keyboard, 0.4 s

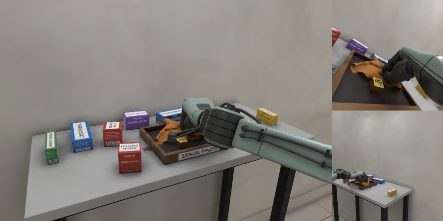R 71 305 665, -7 80 59, -7 -60 80, 0, tips 21 49 149, 33 61 151, 9 64 151, -14 52 67. Camera 339, 0 35 94, 100 -1 0

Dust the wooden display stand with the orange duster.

> d14 r1 w50
